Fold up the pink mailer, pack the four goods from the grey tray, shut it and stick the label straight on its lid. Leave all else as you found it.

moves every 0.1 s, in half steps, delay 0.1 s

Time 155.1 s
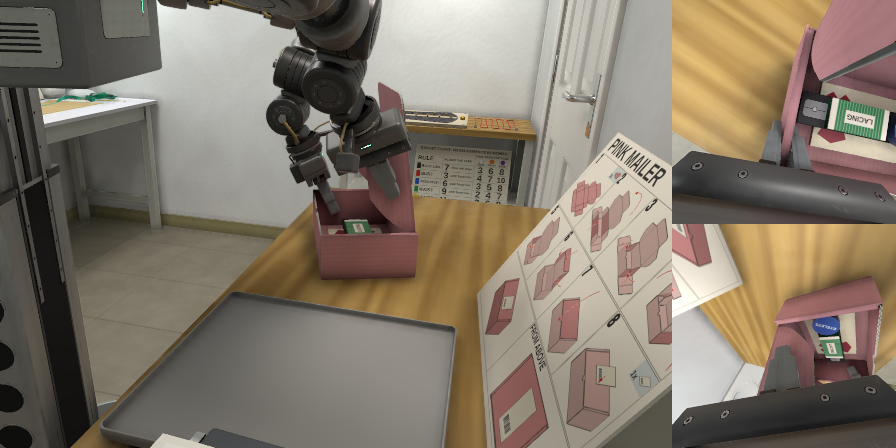C520 R519555444544582537410541515000e482479360 L497583504543590504509500400009e487489550

R504500511
hold
hold
R500502513496504493500
R504502530487508487500
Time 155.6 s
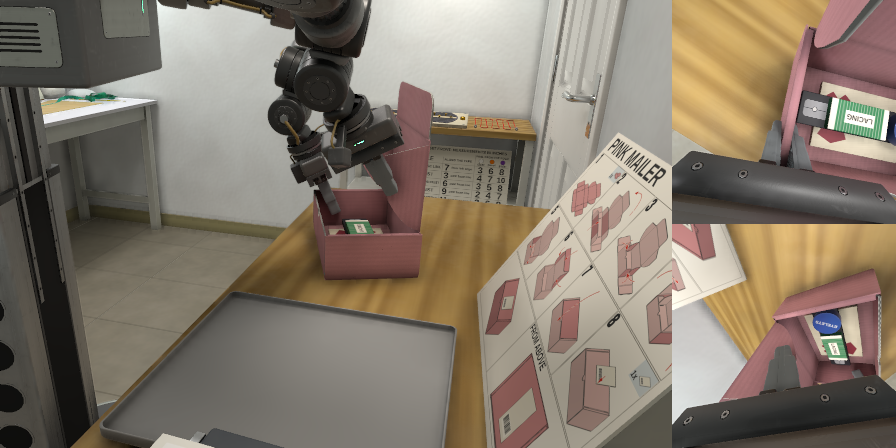C520 R519555448550581531413547516000e485478367 L497584504542591505511500401009e487489549

R516500548480514483500
R533498555477518482500
R548498552478518484500
R555498539482514489500
R538500521490510495500
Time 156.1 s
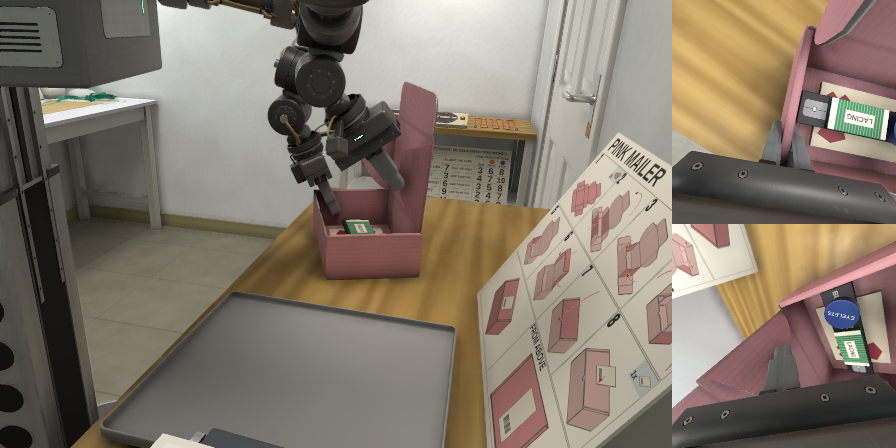C520 R524556458562577513422560517000e493476393 L497584504542591505512500401009e487489549

R514500504497504499500
R482500485506496504500e498494469
R460498469513488508500
R448498458516486511500
R447498454516486511500
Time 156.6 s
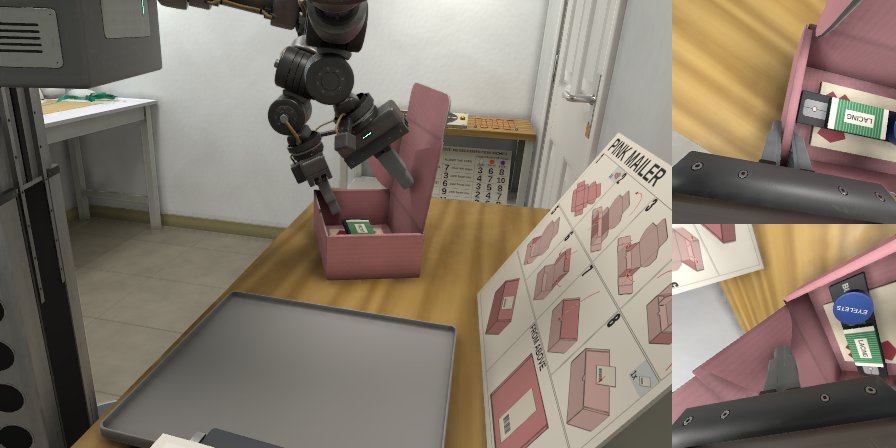C520 R526555458561578512421559517000e493475394 L497584504542591505511500401009e487489549

R465500450515488514500
R484500444516488516500
R495500441516488518500
R498492442516488516500e448498397
R494458462506488517500
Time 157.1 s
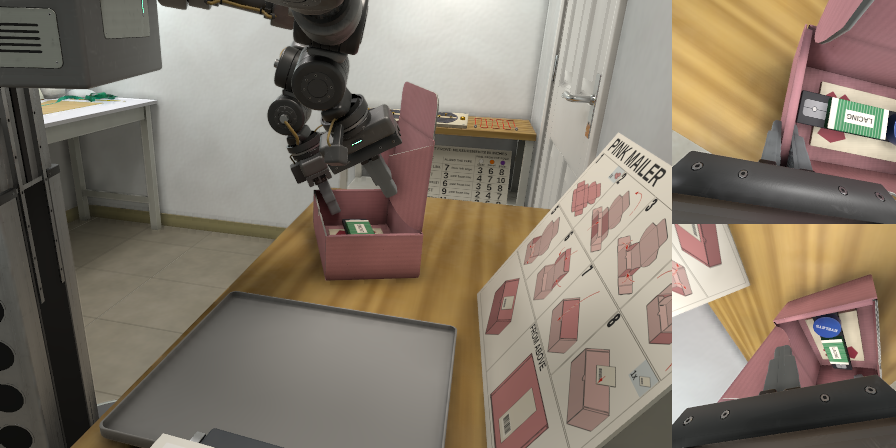C520 R519555445549582529413547516000e485478365 L497584504542591504511500401009e487489549

R491418484494488521500
R490396501486488521500
R493394511484490522500
R502402527484490522500
R512406542486490521500e520412575
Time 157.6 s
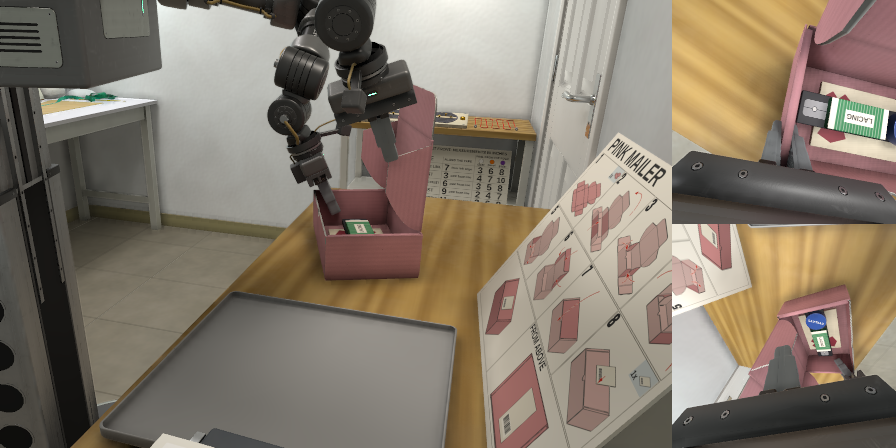C520 R517538441532590530405532506000e483462361 L497584504542591504511500401009e487489549

R520418561487492519500e522422594
R525426572489492516500e521434603
R528432579490492516500e516444608
R531438582492492515500e507438620
R538458584492494513500e502450630
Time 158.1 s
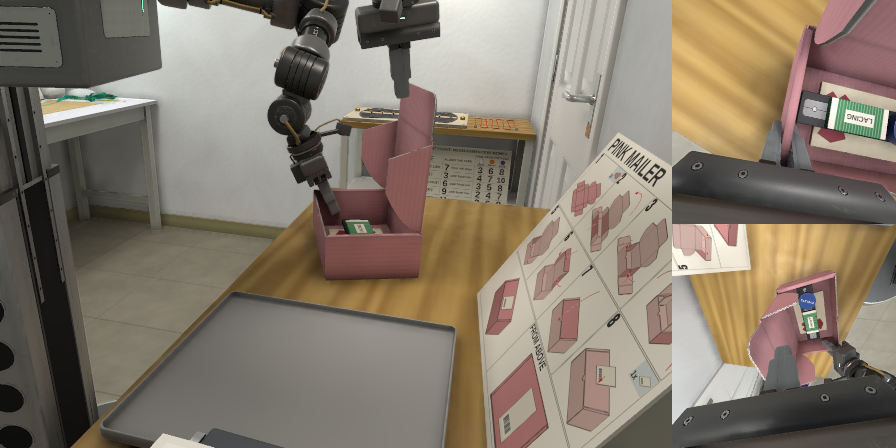C520 R522517455515596523401516495000e487443384 L497583504542591504511500401009e487489549

R546476590494494513500e502474642
R551494591495494512500e499498652
R551502584497496509500
R533502557497498505500
hold
